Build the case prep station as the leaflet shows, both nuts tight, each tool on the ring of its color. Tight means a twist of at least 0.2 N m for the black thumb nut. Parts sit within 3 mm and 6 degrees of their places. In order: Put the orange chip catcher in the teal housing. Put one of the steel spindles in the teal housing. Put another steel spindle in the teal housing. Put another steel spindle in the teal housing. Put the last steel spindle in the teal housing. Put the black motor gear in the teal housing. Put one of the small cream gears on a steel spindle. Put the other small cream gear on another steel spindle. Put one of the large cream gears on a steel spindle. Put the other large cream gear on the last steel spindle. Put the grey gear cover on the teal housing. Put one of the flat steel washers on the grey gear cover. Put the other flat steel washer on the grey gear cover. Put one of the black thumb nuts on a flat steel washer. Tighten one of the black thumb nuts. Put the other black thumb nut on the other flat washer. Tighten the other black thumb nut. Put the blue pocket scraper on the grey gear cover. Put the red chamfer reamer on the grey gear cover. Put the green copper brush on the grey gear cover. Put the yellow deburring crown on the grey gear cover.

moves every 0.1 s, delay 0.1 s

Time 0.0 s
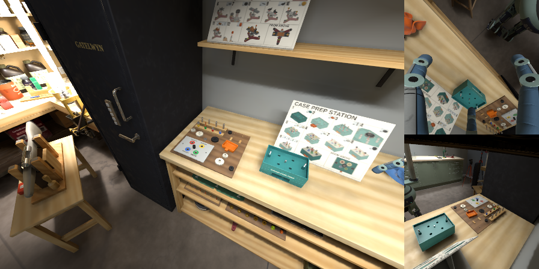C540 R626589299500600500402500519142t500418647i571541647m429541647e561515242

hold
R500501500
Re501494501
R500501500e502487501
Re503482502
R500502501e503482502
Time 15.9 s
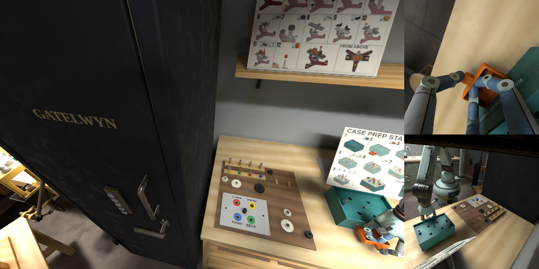C540 R660670295495597478523523595013t500478646i507509643m493509643e609550274

hold
hold
R500502502504500499500
R501503503508500498500
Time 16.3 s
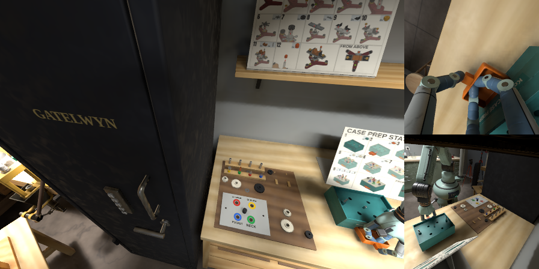C540 R660670296496598483524518596013t500478646i507509643m493509643e609549272

R501503502508500498500
R500504501506500498500
R501504502506500498500
R500503502506500499500
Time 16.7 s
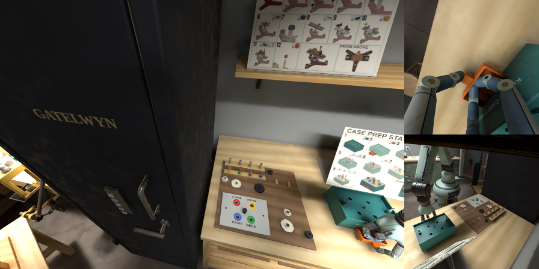C540 R660672297499600492524508597013t500478647i507509643m493509643e609548271

R500502502506500499500
R500502501505500499500
R500502500503500499500
R500501500
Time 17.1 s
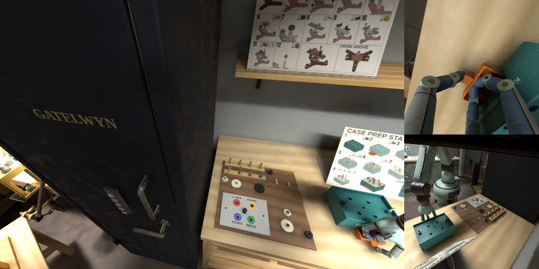C540 R660673298500600500524500597013t500478647i507509643m493509643e609546269

hold
hold
Rt500513495i494493496m507492495
Rt500504499i498497499m502497499
Rt500499500i501501500m499501500
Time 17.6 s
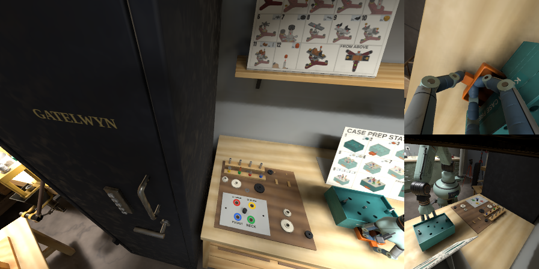C540 R660673298500600500524500597013t500477647i507509643m493509643e609546269

Rt500497500i503502500m497502500
Rt500496499i504502500m496502500
Rt500495499i512504502m487504502
Ri512503503
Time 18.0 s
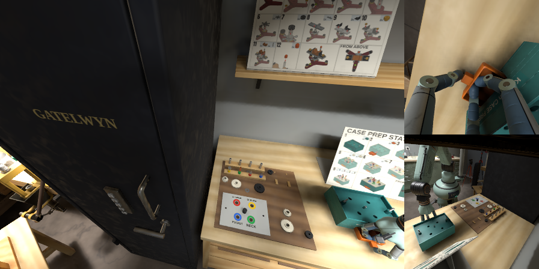C540 R660673298500600500524500597021t500473647i510511643m490511643e609546269

Rt500501500i510502503m490502502
R500499500i506501502m494501502
R500494499i506501502m494501502
R500489497i506501502m494501502
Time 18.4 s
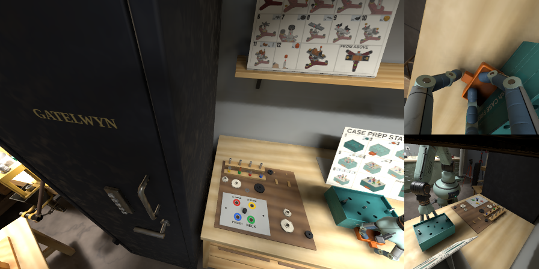C540 R660673298501600500524500597033t500472646i519513645m481513645e609546269

R502490491502500500500i503501501m497500501
R504494484504500499500i501500500m499500500
R505498477505500499500m501500499
R505501475506500499500i499500499
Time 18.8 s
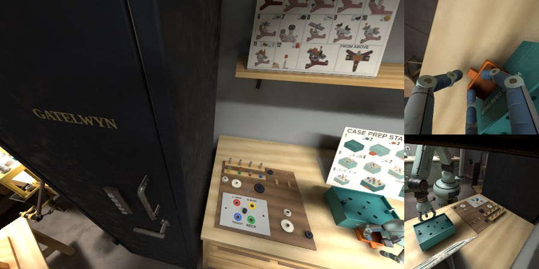C540 R661669294501600503524497597038t500473646i524514647m476513647e608543265

R504506481505500499500m501500500
R503512489
R502512498
R502509504
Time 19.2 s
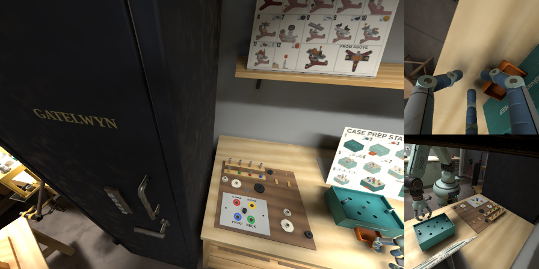C540 R663672286502600510524490597037t500473646i523513646m477513647e611542260

R502504510
R503501515i501502501
R504500518
R505500519i505508504
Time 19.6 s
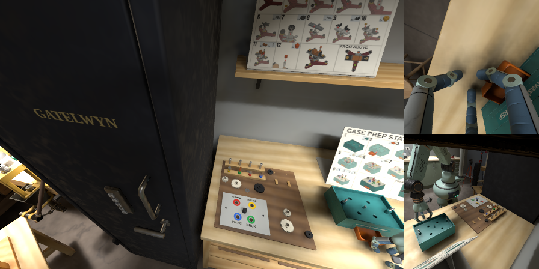C540 R664674290502600509524490597033t500473646i521505644m477513647e612544262

R506500520i504514505
R505502518i505518506
R503503512i505519505
R501504506500501499500i505516504
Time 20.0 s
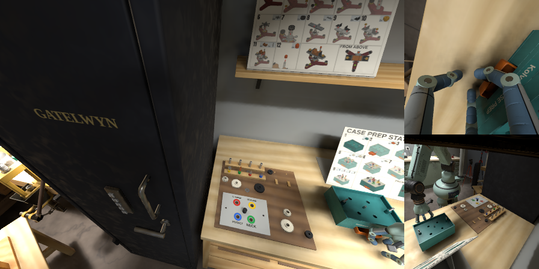C540 R666673296502600510523490597034t500473646i521505645m477513647e612546265

Ri502508501
hold
R501500501t500505500i495502501m505497500
R500495497i495500500
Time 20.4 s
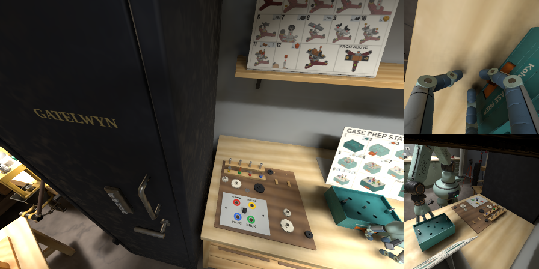C540 R666673297502599510524490597036t500473646i523511647m477513647e612547266

R498489492t500505500i495499500
R498478492t500502499i496497498m503498499
R498468497t500507497i490494495m509495496
R494462505t500502499i496497498m504498498
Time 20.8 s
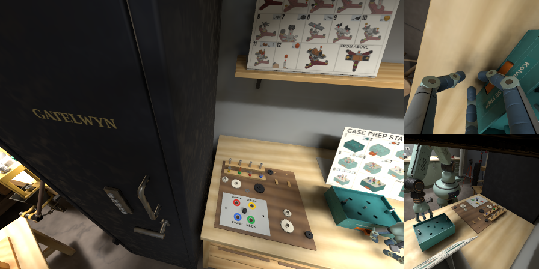C540 R665666295503599510524490597025t500479646i517510646m482510646e608541262

R487459513t500506498i492495496m508496496
R477467524t500508497i490494495m510494495
R469478532
R465487537499500501500t500495503i508505504m493504504
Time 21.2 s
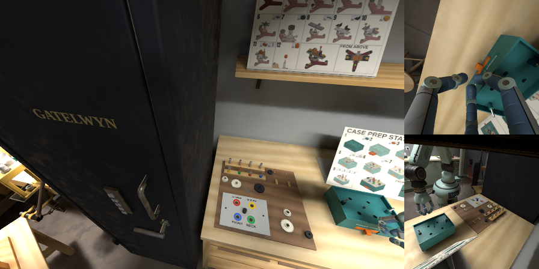C540 R660652300503599510524490597008t500485644i509505642m490506642e600534262

R463492539498500501500
R462496539498500501500
R463498538m495503502
R463499538499500501500
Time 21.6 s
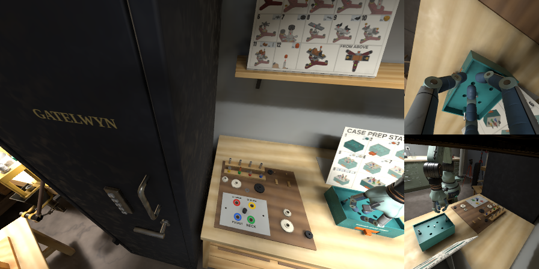C540 R643648316502600507524493597020t500481646i515509646m485509646e590532267

R463500538
R463501539
R463501539499500501500
R463501538
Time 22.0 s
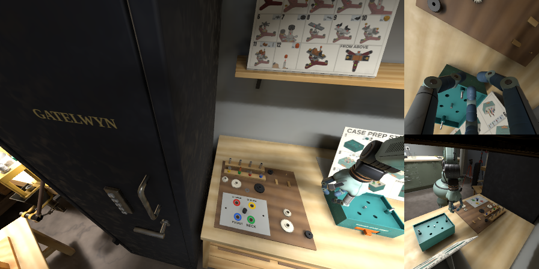C540 R627648333502600506524494597023t500480647i517510646m483510647e583533274

R463501539499499500500
R462500538
R462501539499500501500
R463501539
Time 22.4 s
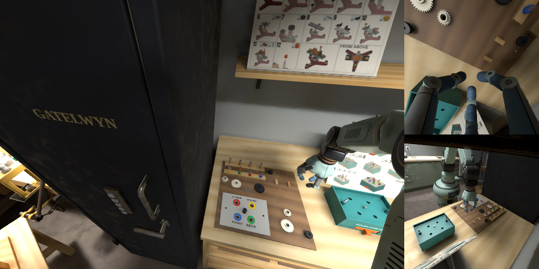C540 R610648349502600503524496597023t500480647i517510646m483510647e577536283

R463502538499500501500
R463502538
R465503537499500501500
R469505533
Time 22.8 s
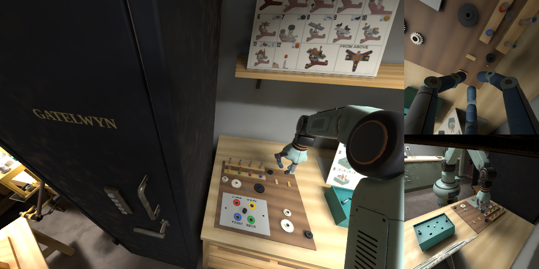C540 R593649366501600501524499597023t500480647i517510646m483510647e571543292

R472506528
R474509526500500500500
R477512524
R486516516
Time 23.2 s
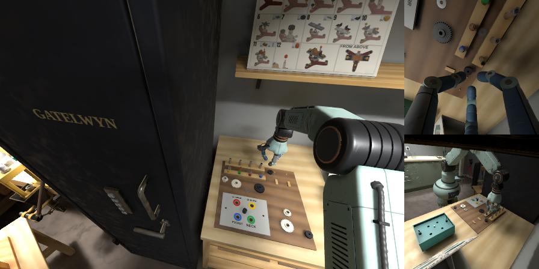C540 R580651378500600500524500597023t500480647i517510646m483510647e566552301

R494516507
R499510501
hold
hold
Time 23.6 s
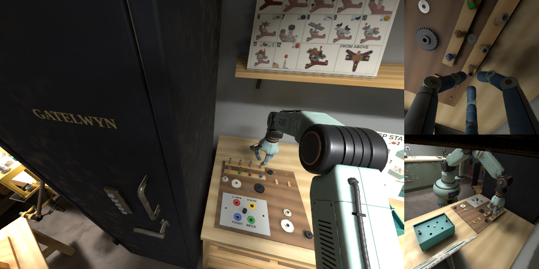C540 R576657383500600500524500597023t500480647i517510646m483510647e564558305

hold
R499508499
R498515499
R498517499
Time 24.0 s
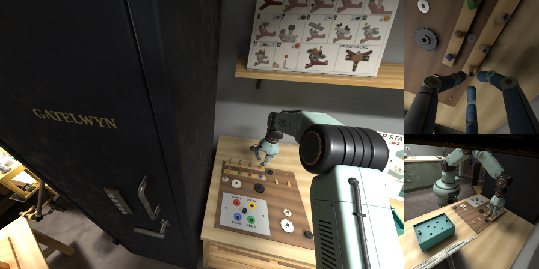C540 R576658382500600500524500597023t500480647i517510646m483510647e564558305

R499514500
R500508500
hold
hold
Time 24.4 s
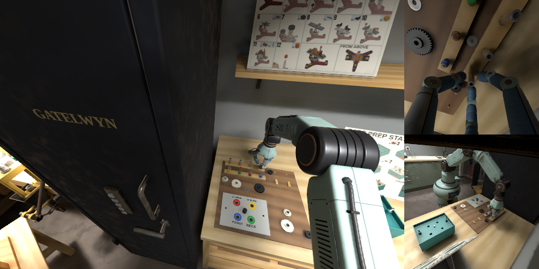C540 R576664382500600500524500597023t500480647i517510646m483510647e564561306

Rt500505500i496498500m504498500
hold
Rt500505500m504498500
Rt500505500i496498500m505497500
Rt500505500i496498500
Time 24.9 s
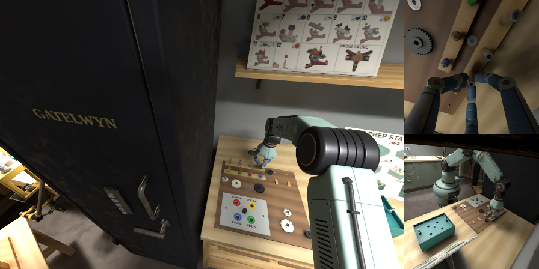C540 R576664382500600500524500597015t500485647i514508646m486508647e564560306

Rt500505500i496498500m505497500
Ri496497500m505497500
Rt500503498i496498498m504497497
R500501500t500508495i490494494m510494493
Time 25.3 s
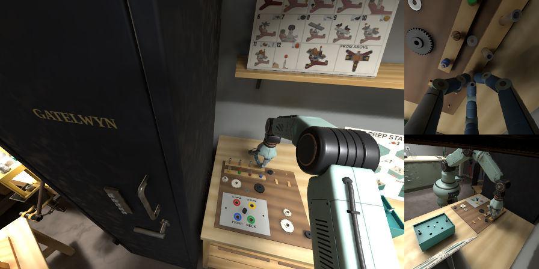C540 R576664382500600500524500597008t500489648i511507647m489506648e564560306

Rt500513492i484491489m516491489
R500499500t500513493
R500493500i485491490
R500488500m516492490
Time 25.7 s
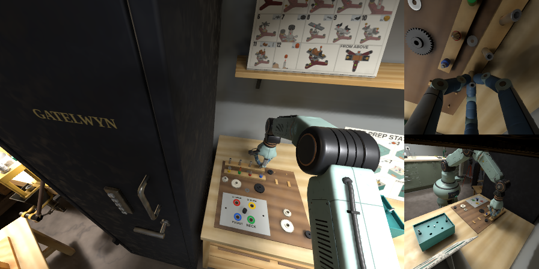C540 R576664382500600500524500597005t500490646i510506646m490505646e564560306

R502484499
R507482498
R517483496
R527486493
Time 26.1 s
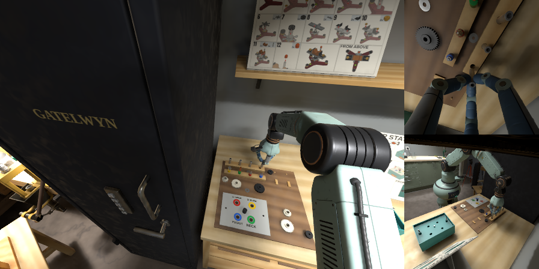C540 R579656381500600500524500597005t500490646i510506646m490505646e566556304

R536487491
R542489489
R546492487
R549493486
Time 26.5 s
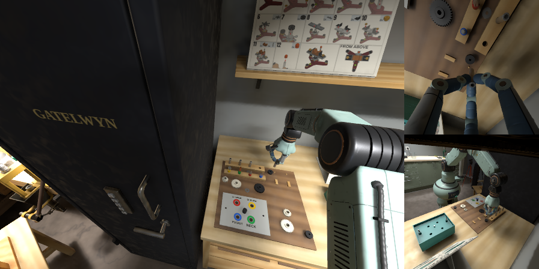C540 R597652377500600500524500597005t500490646i510506646m490505646e574554300

R551493485
R550494484
R549495482
R549495480
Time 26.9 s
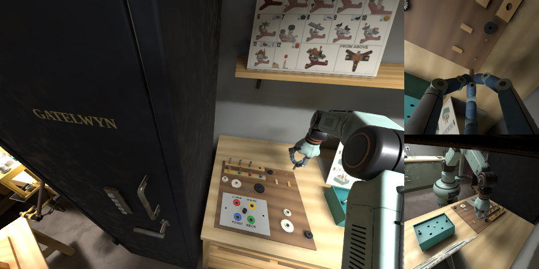C540 R616649371500600500524500597005t500490646i510506646m490505646e581555298

R548494478
R547494476
R545495474
R544495472
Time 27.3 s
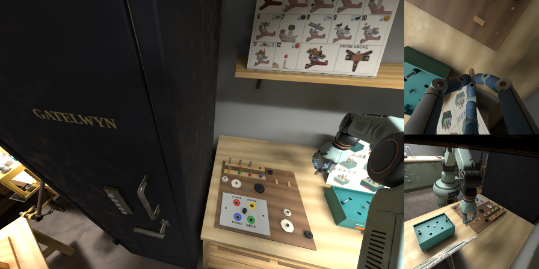C540 R637647362500600500524500597005t500490646i510506646m490505646e591555293

R544494469i485490490m516493490
R542494468
R541495467
R539496467
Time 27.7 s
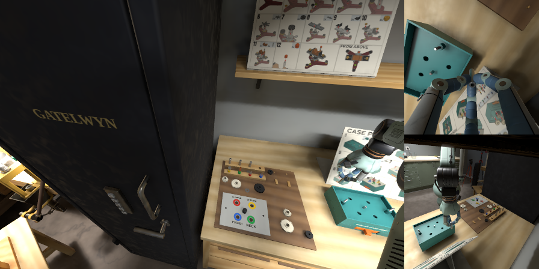C540 R656644348500600500524500597005t500490646i510506646m490505646e600555287

R536498470
R532501473
R528506477
R524510480
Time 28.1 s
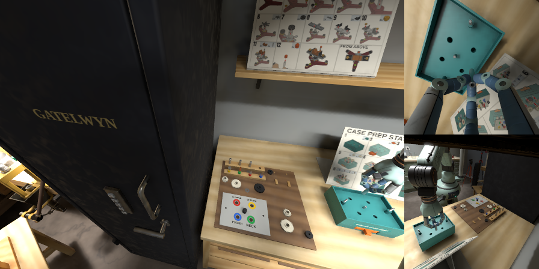C540 R671644336500600500524500597005t500490646i510506646m491505646e608556281

R514514488
R505515495
R500510500
R500503501
